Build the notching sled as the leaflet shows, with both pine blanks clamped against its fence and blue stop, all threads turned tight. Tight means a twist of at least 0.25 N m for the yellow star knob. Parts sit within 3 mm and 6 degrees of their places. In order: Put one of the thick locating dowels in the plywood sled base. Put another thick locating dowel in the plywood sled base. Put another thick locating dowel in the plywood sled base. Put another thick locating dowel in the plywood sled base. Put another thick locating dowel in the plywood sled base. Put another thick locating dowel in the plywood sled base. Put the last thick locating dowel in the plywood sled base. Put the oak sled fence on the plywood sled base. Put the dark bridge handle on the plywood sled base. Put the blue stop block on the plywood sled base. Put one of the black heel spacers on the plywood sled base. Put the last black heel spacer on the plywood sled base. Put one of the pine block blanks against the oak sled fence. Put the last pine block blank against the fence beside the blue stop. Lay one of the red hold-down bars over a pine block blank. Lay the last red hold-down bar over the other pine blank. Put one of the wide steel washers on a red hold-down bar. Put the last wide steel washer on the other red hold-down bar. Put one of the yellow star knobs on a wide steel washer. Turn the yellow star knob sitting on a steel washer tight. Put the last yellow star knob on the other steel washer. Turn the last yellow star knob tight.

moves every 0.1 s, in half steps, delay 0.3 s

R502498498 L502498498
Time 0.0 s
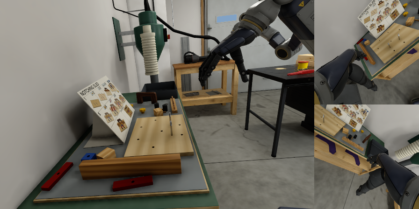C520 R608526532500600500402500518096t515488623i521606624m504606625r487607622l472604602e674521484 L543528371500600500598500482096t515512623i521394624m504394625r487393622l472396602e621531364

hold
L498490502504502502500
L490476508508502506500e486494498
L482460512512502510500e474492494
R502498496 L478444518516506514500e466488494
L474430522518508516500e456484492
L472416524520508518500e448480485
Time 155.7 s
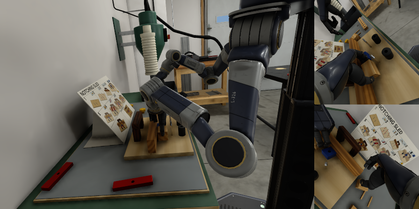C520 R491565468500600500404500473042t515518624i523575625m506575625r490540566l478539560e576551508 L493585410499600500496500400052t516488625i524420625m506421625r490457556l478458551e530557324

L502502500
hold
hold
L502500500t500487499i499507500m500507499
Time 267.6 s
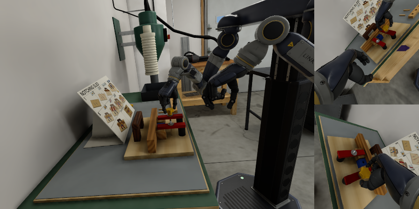C520 R504574439500600501431501428031t515515624i515578625m507543570r490540562l478540555e562567507 L543550377500600500594500466038t515480624i524427625m507427625r490460566l479461560e615550335

R502498500498400500500r500501501
R502496500498398500500t500504500i500496500r500501501l500500502
R502496500498400500500t500505500i500495500
R502498500498408500500t500505500r500500501
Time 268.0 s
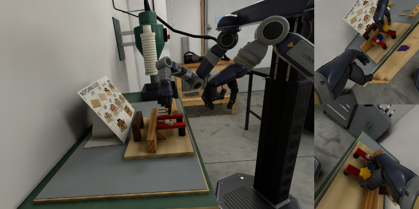C520 R504574440500600501501501400031t515515624i515579625m506543574r490540565l479539558e552558513 L543550377500600500594500466038t515480624i524427625m507427625r490460566l479461560e615550335

R502498500500444500500t500504500i500496500
R502498500500488500500t500504500i500496500
R502500502500540500500i500496500e522518520
R502500502500582500500t500501500i500499500
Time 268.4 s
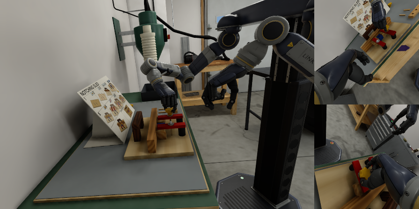C520 R504573439500600499566499425025t515519624i515574625m506544574r490540566l479539560e537546508 L543550377500600500594500466038t515480624i524427625m507427625r490460566l479461560e615550335

R502500502500598500500t501507499i500493499m500500499r500500498l500501498
R502498502500600500500t502514497i501485497m500500497r500500497l501500497
R500498500500600500500t503518496i502482495l501500497
R500498500500600500500t502516496i502482495m500500497r500500497l501501497e560544497
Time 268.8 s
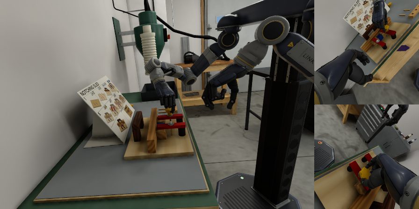C520 R504574440500600500524500403022t514521624i515572625m506544574r490540566l479539560e545553512 L543550377500600500594500466038t515480624i524427625m507427625r490460566l479461560e615550335

R500498502500600500500t502518496i502480495m500500497r500500497l501500497
R500498502500600500500m500500497r500500497l500500498
R500498502500600500500m500500497r500500497l500500498
R500498504500600500500t501514497i502485497
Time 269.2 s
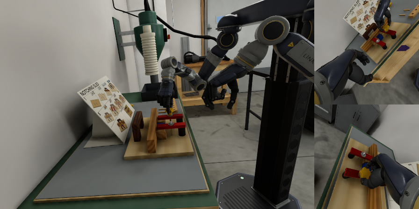C520 R504574439500600500458500409020t515523624i515571625m506544570r490540562l479540556e556561513 L543550377500600500594500466038t515480624i524427625m507427625r490460566l479461560e615550335

R500498504500602500500t500505499i501495499m500500501r500500501l501500500e482502460
R500498504502594500500t500499500i500501500
R500498504502558502500t500498500i500502500l500500501
R500498504500514502500t500497500i500503500
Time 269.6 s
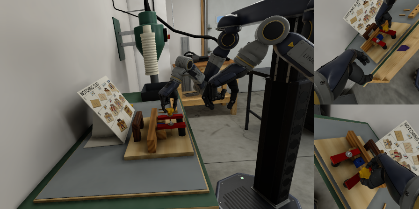C520 R504574439501600499404500474020t515523624i515572626m506544567r491540559l479540554e561567503 L543550377500600500594500466038t515480624i524427625m507427625r490460566l479461560e615550335

R502500504500460500500t500496500i500504500
R502500502500418500500t500494500i500505500m500500503r500500502l500500502
R502500500500404500500t500496500m500500504e514496546
R502498500500400500500m500500504
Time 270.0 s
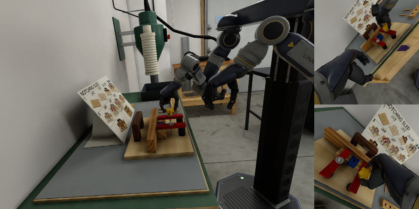C520 R504573439500600499400500493025t515520624i515575626m506544569r491540561l479540555e559567499 L543550377500600500594500466038t515480624i524427625m507427625r490460566l479461560e615550335

R502498500500398500500m500500503r500500502l500500502
R500498500498400502500
R500498502496400500500r499500502l500500502
R502498502498400500500r499500502
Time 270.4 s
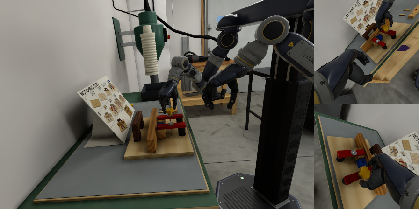C520 R504574439500600501438501422031t515515624i515579626m506544573r491540563l479539557e560564510 L543550377500600500594500466038t515480624i524427625m507427625r490460566l479461560e615550335

R502496500498400500500l500500501
R502496500498400500500t500504500i500496500
R502498500498400500500t500505500i500495500
R502498500498408500500t500505500i500495500e434440467
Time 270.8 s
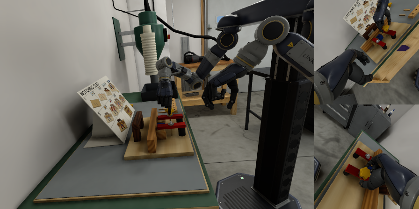C520 R504574440500600501500501400031t515515624i515579626m506544574r490540565l478539559e552558514 L543550377500600500594500466038t515480624i524427625m507427625r490460566l479461560e615550335

R502496500500444500500t500504500i500494500
R502498500500482500500t500504500
Rt500504500
Rt500503499i500496499
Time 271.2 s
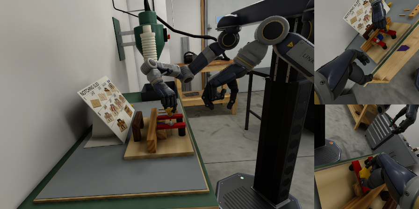C520 R504573439500600500567500425023t515520624i516573626m506544574r490540566l478539559e535544508 L543550377500600500594500466038t515480624i524427625m507427625r490460566l479461560e615550335

R502500502500508500500t501510498i501489497m500500498r500501498l501500499
R502500500500542500500t502516496i502482495m500500497r500500497l501500497
R502500502500580500500t502518496i502482495m500500497
R502498502500596500500t502518496m500500497r500500497
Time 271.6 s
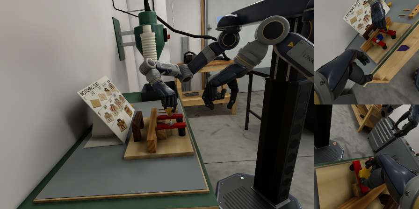C520 R504573439500600499567499425021t515521624i515571626m506544574r490540566l478539559e535544508 L543550377500600500594500466038t515480624i524427625m507427625r490460566l479461560e615550335

R502498502500600500500i502482495m500500497r500500497l501500498e566550523
R500500502500600500500m500500497l501501498
R500498502500600500500m500500497r500500497l500500498
R502498502500600500500m500500497l500500498
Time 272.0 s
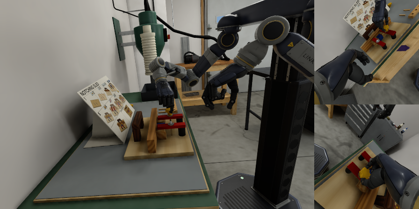C520 R504574439500600500513500401020t514522624i515570625m506544570r490540562l479540556e545553513 L543550377500600500594500466038t515480624i524427625m507427625r490460566l479461560e615550335

R502500504500600500500m500500497r500501497l500500498
R502500504500598500500
R502498504502598500500t502513497i502486497m500500498
R502498504502600500500t500504499i500495499m500500501r500500501e478500458
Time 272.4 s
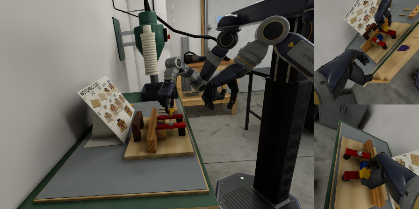C520 R504574439500600499440499420019t515523624i515570625m506544566r490540559l479540553e559563512 L543550377500600500594500466038t515480624i524427625m507427625r490460566l479461560e615550335

R502498504500594500500t500499500i500501500r500499501l500500501
R502498502500558500500t499497500i499502500
R502498502502512500500t500497500i500502500
R502500502502460500500t500496500i500503500
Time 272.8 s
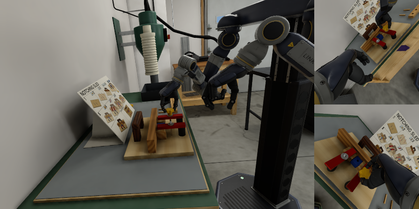C520 R504574439500600499402500482020t515522624i516572625m506544565r490540558l479540553e561567504 L543550377500600500594500466038t515480624i524427625m507427625r490460566l479461560e615550335

R502500502500418500500t500495500i500505500m500500504r500500502l501499502
R502500502500400500500m500500506r500499503l501498503e514496550
R502500500500398500500m500500506r500501505
R500500500498398500500m500500504r500501504l500500502
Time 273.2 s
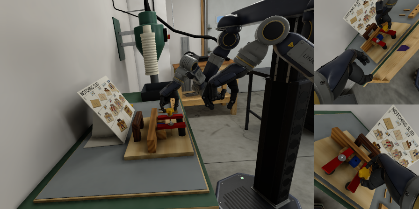C520 R504574440500600500403500477026t515518624i516575625m506544566r490540559l478540553e560567502 L543550377500600500594500466038t515480624i524427625m507427625r490460566l479461560e615550335

R500498500498398500500r500501503l500500502
R502496500498398502500m500500502r500500502
R504496502498396500500m500500501r500500502l500500502
R502498500498398500500
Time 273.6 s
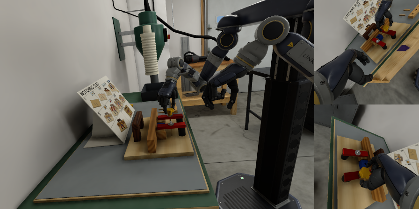C520 R504574440500600500447501415031t515516624i515578625m506544573r490540564l479538557e559564511 L543550377500600500594500466038t515480624i524427625m507427625r490460566l479461560e615550335

R502498498498398500500t500504500i499496500e428440485
R502498500498398500500t500505500i499495500
R502498500498406500500i500495500
R502498500500442500500t500504500i500495500
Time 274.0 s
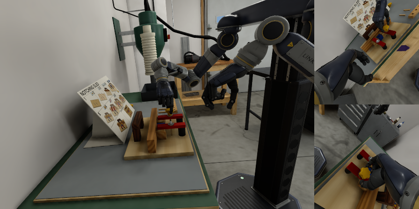C520 R504574440500600500532500405030t515516624i515578625m506544574r490540566l479538559e543550513 L543550377500600500594500466038t515480624i524427625m507427625r490460566l479461560e615550335

R502498500500488500500t500503500i500495500
R504498502500542500500t500503500
R502500502500584500500i500496500e552544541
R502500502500598500500t502510499i502490498m500500498r500500498l500501499
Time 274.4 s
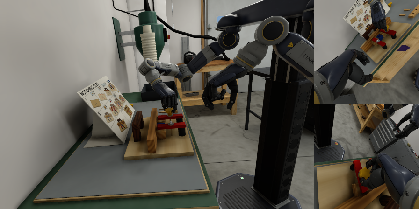C520 R504574439500600500570500429023t515520624i515572625m506544574r490540566l479539559e534543508 L543550377500600500594500466038t515480624i524427625m507427625r490460566l479461560e615550335

R502498502500600500500t503517496i503483495m500500497r500500497l501501497
R500500502500602500500i502482495m500500497
R500500502500602500500t503516496i501481495m500500497r500500497l501501497
R502498502500602500500t503517496i502480495m500500497r500500497
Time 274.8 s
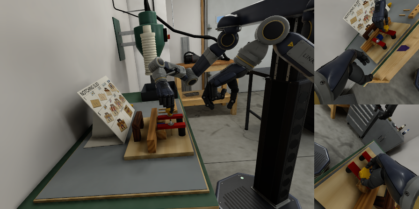C520 R504574440500600500516500401020t514522624i516571626m506544573r490540565l478539558e544551514 L543550377500600500594500466038t515480624i524427625m507427625r490460566l479461560e615550335

R502498502500602500500t502517496m500500497l500500498
R500498502500600500500m500500497r500500497l500500498e522524466
R502498502500600500500t501512498i501485497
R502498502500602500500t500504499i499495499m500500501r500501500l500501500
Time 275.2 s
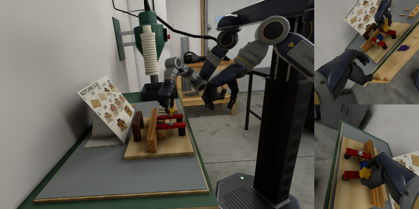C520 R504574439500600500442500419019t515523624i515571625m506544569r490540561l479540555e558562513 L543550377500600500594500466038t515480624i524427625m507427625r490460566l479461560e615550335

R502498502502596500500t500499500i500501500r500500502l500500501e466494452
R502498504502558500500t500498500i500502500
R500498504500512500500t500497500i500503500
R500500504500460500500t500496500i500504500
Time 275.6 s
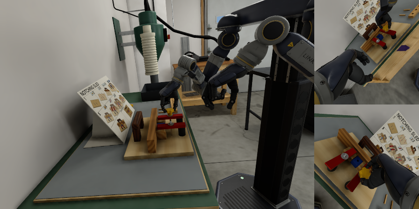C520 R504574439500600499402500482020t515522624i515572626m506544568r491541560l479540554e561566504 L543550377500600500594500466038t515480624i524427625m507427625r490460566l479461560e615550335

R502500502500420500500t500494500i500505500m500500503r500500502l500500502
R502500500500404500500t500496500m500500504l501499503e514496550
R502498500500400502500m500500504r499500503
R502498500500398502500t500499500m500500503l500499503
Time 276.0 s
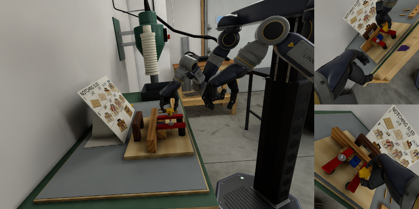C520 R504574440500600500403500477026t515519624i516576626m506544569r491540561l479540555e559566503 L543550377500600500594500466038t515480624i524427625m507427625r490460566l479461560e615550335

R502498500498398500500r500500502
R502498500498400500500r500500502
R500498500498400500500l500500501
R502498500498400500500
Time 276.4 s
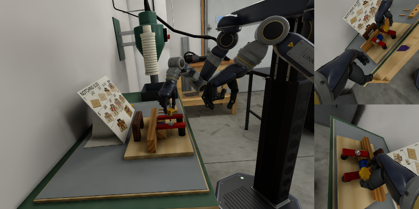C520 R504574440500600501446501416031t515515624i516579626m506544573r490540565l479539558e559563512 L543550377500600500594500466038t515480624i524427625m507427625r490460566l479461560e615550335

R502498500498400500500t500504500i499496499
R502498502498400500500t500505500i499495499e428440473
R502498500500408500500i500495500
R502496500500444500500t500504500i500496500
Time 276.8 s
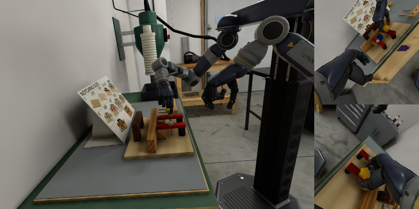C520 R504574440500600500520500402031t515515624i516579626m506544574r490540566l478539560e547553515 L543550377500600500594500466038t515480624i524427625m507427625r490460566l479461560e615550335

Rt500504500i500496500
Ri500496500
Rt500502500
R502500502500508500500t501509498i501491498m500500498r500501498l501501498
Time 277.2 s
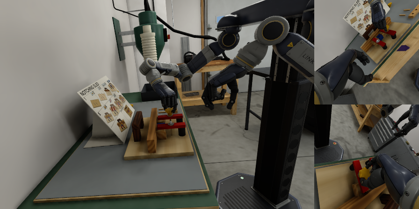C520 R504574439500600500567500426023t515520624i515573625m506544574r490540566l478539560e535543509 L543550377500600500594500466038t515480624i524427625m507427625r490460566l479461560e615550335

R502500500500542500500t502516496i502484496m500500497r500500497
R502500500500580500500t502518496i502483496m500500497r500500497l501500497
R502500502500596500500t502519496i502482496m500500497r500500497l500500497e564550537
R502500502500600500500m500500497r500500497
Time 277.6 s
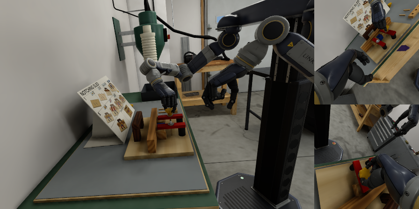C520 R504574439500600500562500422020t514522624i515571625m506544573r490540565l479539559e535543509 L543550377500600500594500466038t515480624i524427625m507427625r490460566l479461560e615550335

R500500502500600500500t503517496m500500497r500500497l500500498
R500500500500600500500t503515497i502483496m500500497r500500497l501501498
R500500502500600500500t503513497i502485496m500500497l501501498
R500500502500598500500t502511498i502487497m500500497r500501497l500501498
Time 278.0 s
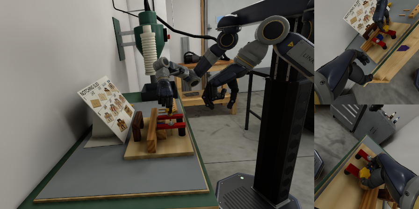C520 R504574439500600500494500400019t514524624i515571626m507544569r490540561l479540555e548554516 L543550377500600500594500466038t515480624i524427625m507427625r490460566l479461560e615550335

R500500502500598500500t501510498i501488497m500500497l500500498e518524466
R502500502500600500500t501507498i501491498l500500499
R502500504500600500500t500503500i500497500m500500501r500500501
R500500504502594500500t500499500i500501500m500500502l500500501
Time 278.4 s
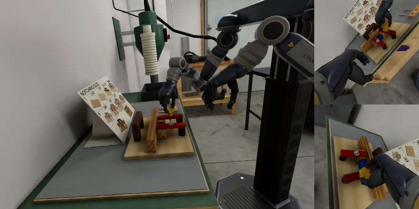C520 R504574439500600499420500439019t515523624i516571625m507544565r490541558l479541552e561565511 L543550377500600500594500466038t515480624i524427625m507427625r490460566l479461560e615550335

R500500502502558500500t500498500i500502500
R502498502500512500500t500497500i500503500
R502500504500460500500t501496500i500504500e510498528
R502500502500420500500t501494500i500505500m500500504r500500502l501499502
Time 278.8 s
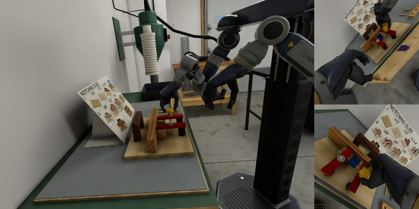C520 R504574439500600499400500496022t515522624i516573626m507544565r490541558l479541553e558566502 L543550377500600500594500466038t515480624i524427625m507427625r490460566l479461560e615550335

R502498502500402500500t500495500m500500506l501498503
R502498500500398500500m500500506l501498503
R500498500498398502500m500500504r500500502l500499503e482472546
R500498500498398502500m500500503
